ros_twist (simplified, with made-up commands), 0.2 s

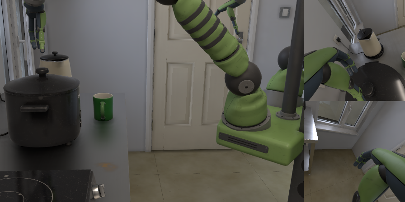R 395 -222 1218, 0 0 -100, 100 0 0, 118, tips 15 -28 141, 23 110 144, 6 110 144. L 563 683 1219, -2 0 -100, -93 36 2, 64, tips 15 -3 146, 23 -82 145, 6 -80 144. Camera -447 1327 1407, 61 -73 -30, -76 -64 2

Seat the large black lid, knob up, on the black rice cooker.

right_twist: {linear: {x: 0.000, y: 0.000, z: 0.000}, angular: {x: 0.00, y: 0.00, z: 0.00}}
right_gripper: {position: 0.118}
right_thumb: {thumb_x: 0.000, thumb_y: 0.000, thumb_z: 0.000}
right_index: {index_x: 0.000, index_y: 0.000, index_z: 0.000}
right_middle: {middle_x: 0.000, middle_y: 0.000, middle_z: 0.000}
left_twist: {linear: {x: -0.001, y: -0.002, z: 0.064}, angular: {x: 0.00, y: 0.00, z: 0.00}}
left_gripper: {position: 0.086}
left_thumb: {thumb_x: 0.000, thumb_y: 0.024, thumb_z: -0.005}
left_index: {index_x: 0.000, index_y: -0.014, index_z: -0.005}
left_middle: {middle_x: 0.000, middle_y: -0.022, middle_z: 0.000}
